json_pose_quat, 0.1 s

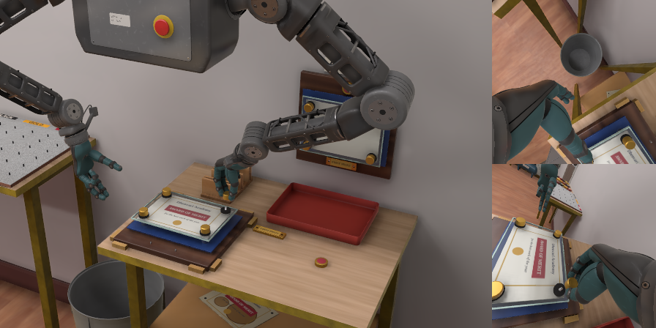R 154 -86 107, 0 0 -100, 50 86 0, 16, tips 15 30 124, 24 62 125, 6 61 125, -11 43 56. L 89 241 94, 0 -87 -50, 0 -50 87, 96, tips 15 12 123, 24 -106 124, 6 -106 125, -10 -41 66. Base. Camera -1231 -764 1025, 80 36 -47, 42 -91 1
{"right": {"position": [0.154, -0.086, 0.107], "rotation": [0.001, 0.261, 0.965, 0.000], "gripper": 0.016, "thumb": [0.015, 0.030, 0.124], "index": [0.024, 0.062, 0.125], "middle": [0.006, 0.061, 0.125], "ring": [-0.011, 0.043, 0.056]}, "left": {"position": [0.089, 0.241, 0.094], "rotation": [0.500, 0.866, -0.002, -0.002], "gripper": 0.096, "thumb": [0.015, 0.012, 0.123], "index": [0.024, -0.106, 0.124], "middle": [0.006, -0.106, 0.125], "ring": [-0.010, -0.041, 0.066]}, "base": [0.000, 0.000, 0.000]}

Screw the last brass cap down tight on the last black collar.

{"right": {"position": [0.152, -0.087, 0.104], "rotation": [0.001, 0.262, 0.965, 0.002], "gripper": 0.002, "thumb": [0.015, 0.040, 0.122], "index": [0.023, 0.056, 0.123], "middle": [0.006, 0.055, 0.123]}, "left": {"index": [0.024, -0.106, 0.125], "ring": [-0.010, -0.040, 0.065]}}
